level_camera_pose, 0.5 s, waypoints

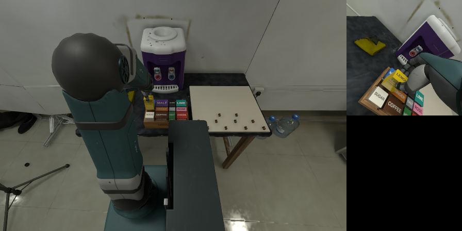R -134 575 575, 1 100 0, -1 0 100, 27, tips 15 25 124, 23 67 125, 6 67 125. Base. Head -90 52. Camera 1533, 0 79 61, 100 0 0
R467644394501600500499500600027t500500500i500500500m500500500 B500500500 E500500

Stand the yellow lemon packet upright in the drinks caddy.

R467644394500600500499500600012t501512497i500494499m500494498 B506500500 E501500
